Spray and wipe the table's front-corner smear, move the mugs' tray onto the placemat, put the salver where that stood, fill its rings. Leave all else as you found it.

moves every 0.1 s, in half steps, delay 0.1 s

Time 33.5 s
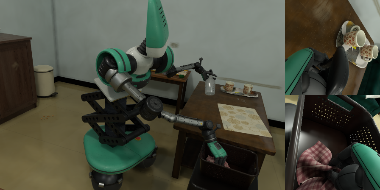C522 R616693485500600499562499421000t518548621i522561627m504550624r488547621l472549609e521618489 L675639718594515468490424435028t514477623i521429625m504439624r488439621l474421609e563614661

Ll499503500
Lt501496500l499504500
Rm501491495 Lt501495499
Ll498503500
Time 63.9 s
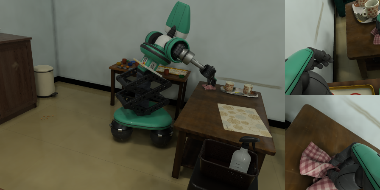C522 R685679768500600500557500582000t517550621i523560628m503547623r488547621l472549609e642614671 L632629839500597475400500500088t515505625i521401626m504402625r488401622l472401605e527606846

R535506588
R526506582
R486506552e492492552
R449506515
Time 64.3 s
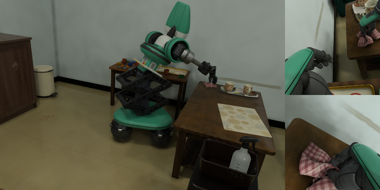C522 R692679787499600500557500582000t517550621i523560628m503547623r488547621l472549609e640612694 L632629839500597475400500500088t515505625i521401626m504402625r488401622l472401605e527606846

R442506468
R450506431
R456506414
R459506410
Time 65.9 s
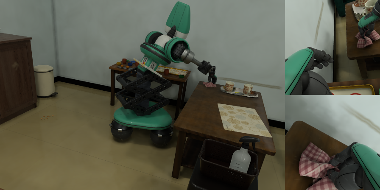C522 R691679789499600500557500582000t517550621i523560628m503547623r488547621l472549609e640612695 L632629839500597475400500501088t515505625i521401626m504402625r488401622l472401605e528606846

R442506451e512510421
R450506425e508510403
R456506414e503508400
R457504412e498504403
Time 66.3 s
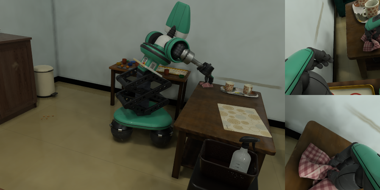C522 R680679781501600501557499582000t517550621i523561628m503547623r488547621l472549609e642614681 L632629839500597475400500500088t515505625i521401626m504402625r488401622l472401605e527606846

R457496418e494496410
R459480431
R464448459
R469418484
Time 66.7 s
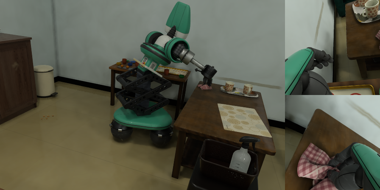C522 R672677764500600500557499582000t517550621i523560628m503547623r488547621l472549609e641613662 L632629839500597475400500500088t515505625i521401626m504402625r488401622l472401605e527606846

R471406493
R471404491e510462482
R471400485e511458480
R470396479e509460478
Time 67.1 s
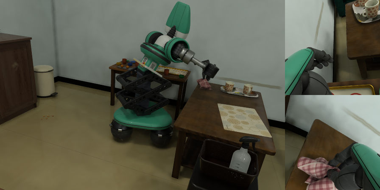C522 R665659761500600500557500582000t517550621i523560628m503547623r488547621l472549609e642607656 L632629839500597475400500500088t515505625i521401626m504402625r488401622l472401605e527605846

R469398474e507462477
R469402474e505462479
R472416477e504466484
R479438485
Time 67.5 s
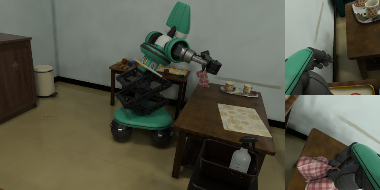C522 R659637756500600501557499582000t517550621i523560628m503547623r488547621l472549609e644599651 L632629839500597475400500500088t515505625i521401626m504402625r488401622l472401605e527606846

R490466491
hold
hold
hold
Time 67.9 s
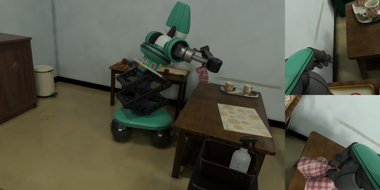C522 R657629754500600500557500582000t517550621i523560628m503547623r488547621l472549609e644595650 L632629839500597475400500500088t515505625i521401626m504402625r488401622l472401605e527606846

hold
B500498496
B500494488
B499490480
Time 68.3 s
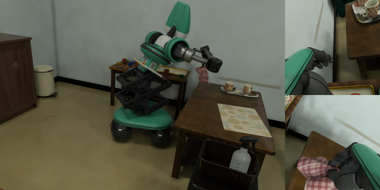C522 R657629754500600500558500582000t517550621i523560628m503547623r488547621l472549609e644595649 L633629839500597475400500501088t515505625i521401626m504402625r488401622l472401605e528606846

B499486472
B499482465
B498478458
B498475451
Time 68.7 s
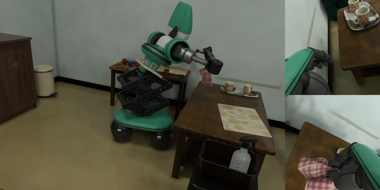C522 R661629740500600500563500578000t517550621i523560628m503547623r488547621l472549609e640595634 L642629827498597475400500508088t515505625i521401626m504402625r488401622l472401605e541606839

B497473445
B497470439
B497467434
B497465430
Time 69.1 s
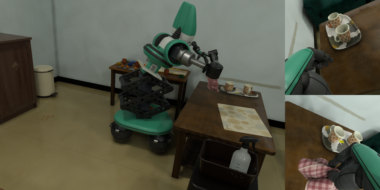C522 R667629702500600500576500565000t517550621i523561628m503547623r488547621l472549609e629595604 L664629791494597476403500525088t515505625i521401626m504402625r488401622l472401605e564606823

B496463426
B495461422
B495460420
B495459418
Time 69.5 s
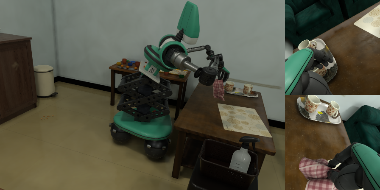C522 R665629654500600500589500547000t517550621i523561628m503547623r488547621l472549609e606595567 L682629741488597478411500546088t515505625i521401626m504402625r488401622l472401605e592606795

B495459418
B495459418
B495459418
B496460419
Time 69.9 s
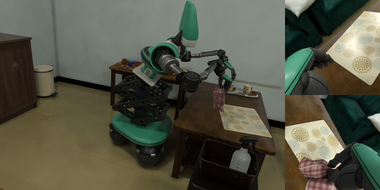C522 R650629603500600500597500523000t517550621i523561628m503547623r488547621l472549609e571595533 L688629683483597482426500567088t515505625i521401626m504402625r488401622l472401605e614606757

B496461422
R500498502 B496463425
B496464429
B496466433
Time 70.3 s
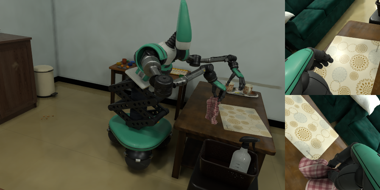C522 R627629563500600501600500502000t517550621i523561628m503547623r488547621l472549609e530595510 L682629633480597486442500581088t515505625i521401626m504402625r488401622l472401605e626606717

B497469438
R500498502498500500500 B498472444
B498475450
B498478456
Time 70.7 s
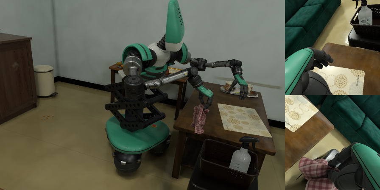C522 R596629529500600500598500480000t517550621i523561628m503547623r488547621l472549609e495595499 L664629585477597491461500592088t515505625i521401626m504402625r488401622l472401605e629606684

B498482463
B499486471
B500490479
B500493487
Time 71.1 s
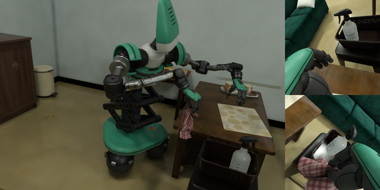C522 R576629514500600500595500469000t517550621i523561628m503547623r488547621l472549609e473595495 L650629562476597493472500596088t515505625i521401626m504402625r488401622l472401605e627606664

B500497494
hold
hold
hold
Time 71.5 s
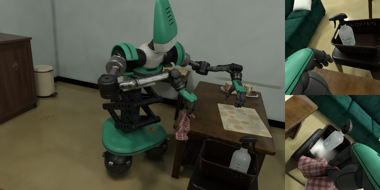C522 R572629511500600500594500466000t517550621i523561628m503547623r488547621l472549609e468595495 L648629557476597494474500597088t515505625i521401626m504402625r488401622l472401605e626606659

hold
hold
R517500490500508500500
R538502476500518500500
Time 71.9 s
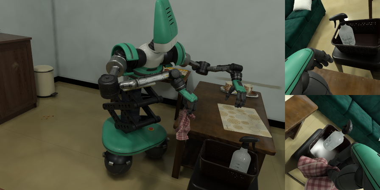C522 R572629511500600500594500467000t517550621i523561628m503547623r488547621l472549609e468595495 L648629557476597494474500597088t515505625i521401626m504402625r488401622l472401605e627606659

R558502464500528500500
R570502457500534500500
R575502452500536500500
R577504450498536500500e582494511
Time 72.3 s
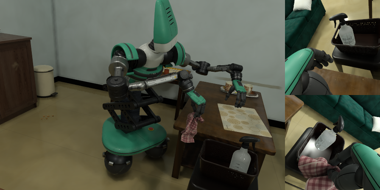C522 R584630503500600500586500449000t517550621i523561628m503547623r488547621l472549609e481597495 L648629557476597494474500597088t515505625i521401626m504402625r488401622l472401605e627606659

R577504452498536500500e583490515
R577502452499536498500e583490521
R575504452498536500500e586490528
R573506451498536500500e586488535
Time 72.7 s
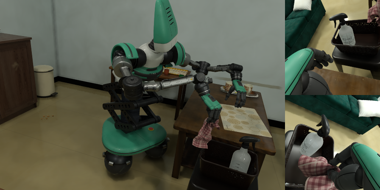C522 R601631493500600501570501428000t517550621i523561628m503547623r488547621l472549609e499595498 L648629557476597494474500597088t515505625i521401626m504402625r488401622l472401605e626605659

R561524461499530498500e572496535
R544544471499522498500
R522564485498512500500
R507580496
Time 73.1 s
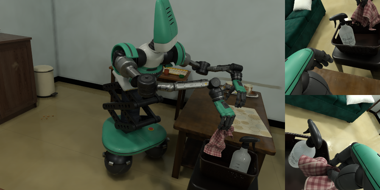C522 R614636484500600501552501415000t517550621i523561628m503547623r488547621l472549609e515594506 L648629557476597494474500597088t515505625i521401626m504402625r488401622l472401605e626605659

R500588500
R500588500
R500586500e501530513
R500586500e503528513
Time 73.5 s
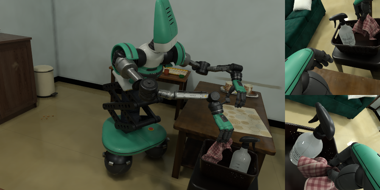C522 R615652484499600500551500414000t517550621i523561628m503547623r488547621l472549609e516602510 L648629557476597494474500597088t515505625i521401626m504402625r488401622l472401605e626605659

R500586500e506530520
R500582500e509530525
R498572500e511526525
R500564502e511522523
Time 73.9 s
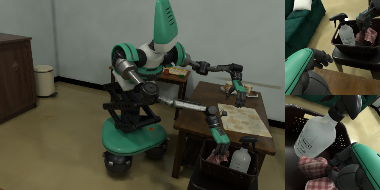C522 R615673483499600500551500414000t517550621i523561628m503547623r488547621l472549609e518608514 L648629557476597494474500597088t515505625i521401626m504402625r488401622l472401605e627606659

R500546500e510514519
R500530500t503526484m502494497
R500514500t501515491i497478491m501500499r499505501l499505501
Rt499494500i498497497m500512501r499514501l499513501
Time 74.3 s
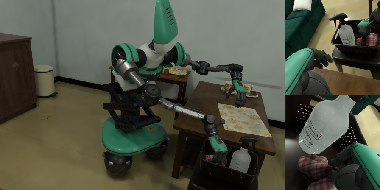C522 R615684483500600500551500414000t517550621i523561628m503547623r488547621l472549609e521612518 L648629557476597494474500597088t515505625i521401626m504402625r488401622l472401605e627606659

Rt497478503i498508498m500516501r500518501l500519500
Rt497474505i497509499m500516502r501512500l501516499
Rt497475504i498508498m501516502r501509500
Rt499491501i499502499m500508501
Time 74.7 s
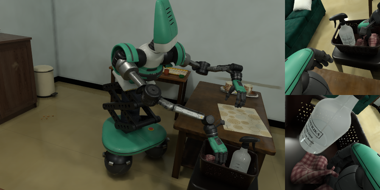C522 R615685483500600500551500414015t516534623i522566626m504561624r487564622l472566610e521612519 L648629557476597494474500597088t515505625i521401626m504402625r488401622l472401605e627606659

Rt500499500m500503500
R500496500t500501500i500500501m499500500r500502500l500502500
R500482500m500499500
R498466500t500499500i500501500m500501500r500502500l500502500
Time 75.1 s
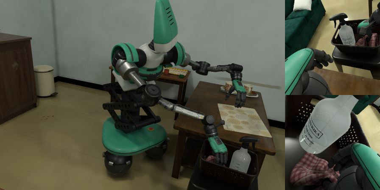C522 R615685483500600500551500414029t515525624i521568625m504569625r488568622l472570609e521612518 L648629557476597494474500597088t515505625i521401626m504402625r488401622l472401605e627606659

R500442502500500498500
R500420502
R500402502i500501500
R499398506e490460473
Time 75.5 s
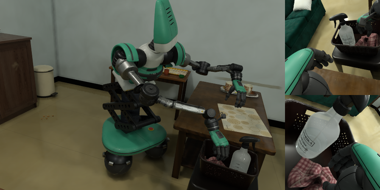C522 R615676484501600500551499414030t515524624i521569625m504570625r488570622l472572609e518609514 L648629557476597494474500597088t515505625i521401626m504402625r488401622l472401605e627606659

R500398518e495458476
R500400535e498462483
R500408551e502470490
R502414560e509472496
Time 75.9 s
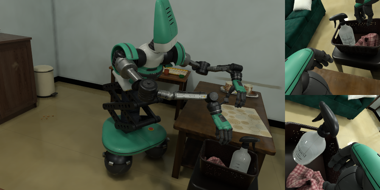C522 R614651488501600500551499414031t515524624i521570625m504570625r488570622l472572609e515601508 L648629557476597494474500597088t515505625i521401626m504402625r488401622l472401605e626606659

R501434556
R501450541
R499472522
hold
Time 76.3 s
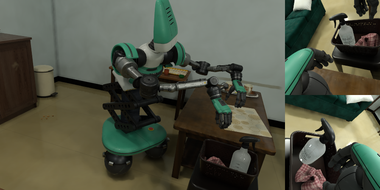C522 R615637498501600500551499414031t515524624i521570625m504570625r488570622l472572609e517596508 L648629557476597494474500597088t515505625i521401626m504402625r488401622l472401605e626606659

hold
hold
R500502498498492500500 L500502490500492502500
R499504494497486497500 L503506478500482502500
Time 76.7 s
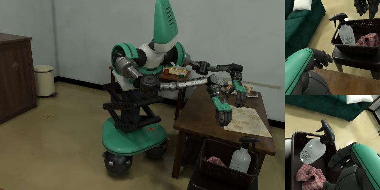C522 R615635499500600500551500414031t515524624i521570625m504570625r488570622l472572609e517596508 L648629557476597493473500596088t515505625i521401626m504402625r488401622l472401605e626606659

R494506488495480497500 L506510466499474504500
R495508485493474494500 L505512460499466504500
R495508485491470494500 L504512456499464504500
R493508484491470494500 L504510456499464504500
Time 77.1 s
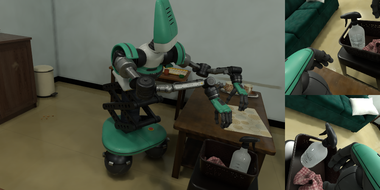C522 R614637496504600495565494424031t515524624i521570625m504570625r488570622l472572609e512597505 L649632549475596488453499588088t515505625i521401626m504402625r488401622l472401605e627609655

R495508485491472494500e465502482 L506512456499464504500
R495510485493472494500e467500484 L506512456497464503500
R495508485493472494500 L504512456497464505500
R493508486493472494500 L504512456499464506500t500498500i500502500m500503500r500502500
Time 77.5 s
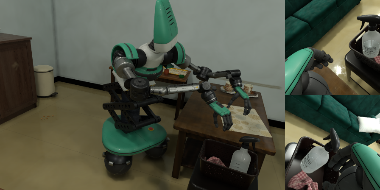C522 R614639493509599491578487439031t515524624i521570625m504570625r488570622l472572609e505598501 L650634540475595481434498575088t515505625i521401626m504402625r488401622l472401605e627613646

R493508484493470494500 L504514456499464504500t500497500m500501500r500503500l500502501
R496508483492470492500 L505512454499464504500t500488502i500506501m500503500r500506500l500505502
R495508485492472492500 L505510454499464504500t500497500i500503500m500504500r500504500l500501501
R493510484493472494500 L504512456499464504500t500496499i500503500m500505500r500505500l500503501
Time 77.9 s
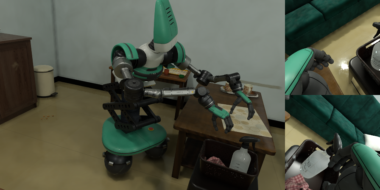C522 R613641489517598487590479461031t515524624i521570625m504570625r488570622l472572609e498599499 L651637528478594473414494551078t515498626i521406626m504404625r488405622l472404607e625618635

R495510485493472494500 L504512456497464503500t500497498i500502499m500505500r500505500l500506502
R495510485493472494500t500501500 L504512456497464503500t500498499i500505499m500505500r500505500l500509503
R495508485493470494500t500501500i500499500 L504512456499464504500t500496500i500509500m500505500r500505500l500508502
R494506482493470494500t501500500e485488492 L504512456499464504500t500495500i500506500m500507500r500507500l500507501
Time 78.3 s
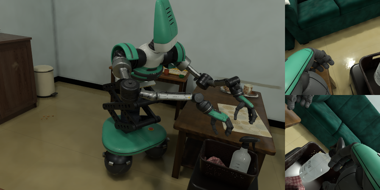C522 R612643486523596486595475480031t515524624i521570625m504570625r488570622l472572609e493600498 L653640519482593467405492529071t515495624i521409625m504410625r488410622l472410608e622620622

R493508484491472494500t500499500e487488493 L504512456499464504500t500495500i500506500m500505500r500505500l500505500e485494439
R493510484491472494500t500499500m500499500r500499499 L504512456499464504500t500493500i500507500m500507500r500506500l500504500
R495510485493470494500t499500500 L505510454499464504500t500495500i500505500r500505500l500504500
R496508483493470494500t500501500 L505510454499464504500t500493500i500507500m500507500r500507500l500505500
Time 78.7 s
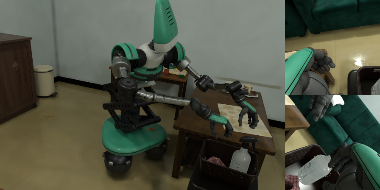C522 R611645482531594487595470506030t515524624i521569625m504569625r488570622l472572609e491598497 L654643508489592463401487498055t515488624i521420625m504418625r488418622l472418609e619620609

R496508483491472494500 L504510456497464503500t500490500l500505500
R495508485491472494500 L504510458497464503500t500489500i500505500m500507500r500505500l500505500
R496506489493476494500 L502508464499470504500t500497500i500505500r500505500l500505500
R496504491495482497500 L502506474500480502500t500497500i500505500m500505500r500505500l500505500
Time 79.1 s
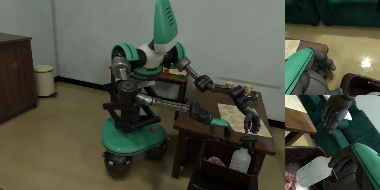C522 R610647479537592488590467527029t515525624i521569625m504569625r488569621l472572609e491602498 L655645498496591460405483472037t515478624i521426625m504426625r488425622l472424609e612615594

R497502495497490497500 L501502488500490500500t500498500i500505500m500504500r500505500
L499500496500496500500t501491498i500503499m500502499
L500498500t500499500i500501500m500502500
Lt500496500i500503500m500502500
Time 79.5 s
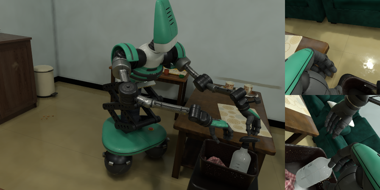C522 R610647478540591489588466533029t515525624i521569625m504569625r488569621l472572609e492604499 L655646495498592460408483465027t516473624i521431625m504430625r488430622l472428609e609612587

Lt500490498i500507499m500504500
Lt500502500i501500500m499500500
Li500497500m500499500
R500498502
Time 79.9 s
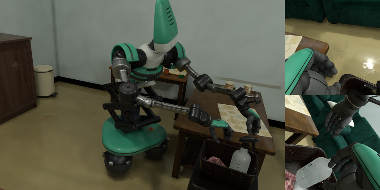C522 R610647478540591489588466533029t515525624i521569625m504569625r488569621l472572609e492604499 L655646495498591460408483465022t515470623i521434625m504432625r488431622l472428609e609612587

hold
hold
R500498500
B500505505
B500513514
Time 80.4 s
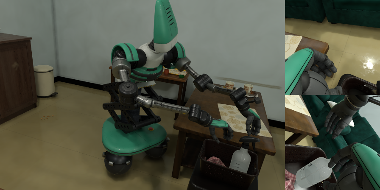C522 R610647478540591489588466533029t515525624i521569625m504569625r488569621l472572609e492604499 L656646495498592460408483465029t515475624i521431625m504431625r488431622l472428609e609612587

B501522524
B501530533
B501538542
B500545550
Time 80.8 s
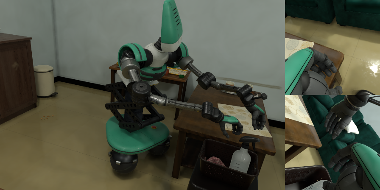C522 R631647494541591493585466540029t515525624i521569625m504569625r488569621l472572609e508604504 L675646515502592460411483458029t515475624i521431625m504431625r488431622l472428609e619612600

B500552557
B499558563
B499562568
B499565572
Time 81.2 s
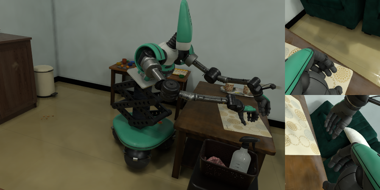C522 R671648536541591500576466555029t515525624i521569625m504569625r488569621l472572609e546604522 L710646564509592461420483442029t515475624i521431625m504431625r488431622l472428609e639612636

B499568574
B499569576
B498569576
B498568575
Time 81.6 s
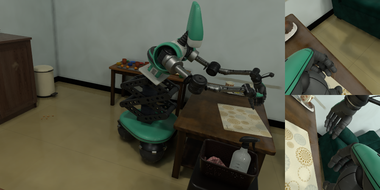C522 R710648598540591509562466571029t515525624i521569625m504569625r488569621l472572609e591604555 L742647635517592464435483426029t515475624i521431625m504431625r488431622l472428609e656612687

R496496499500500500500 B499565572
B499561568
B499557563
B500552557
